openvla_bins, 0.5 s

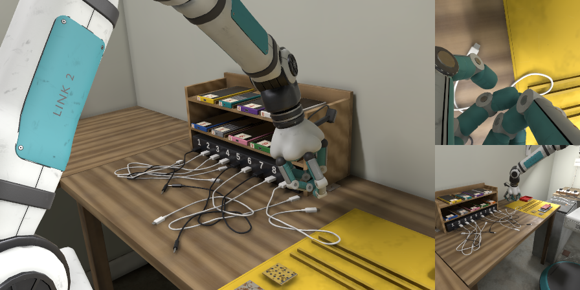R 186 90 837, 35 89 31, -37 43 -82, 32, tips 0 -30 133, -20 7 93, 17 24 133, 12 1 123, 10 -8 123. Base. Camera 459, -7 -94 -34

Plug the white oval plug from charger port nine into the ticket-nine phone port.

118 142 175 137 140 93 58 128 128 128 128 128 128 128 128 128 128 128 124 129 128 125 128 128 128
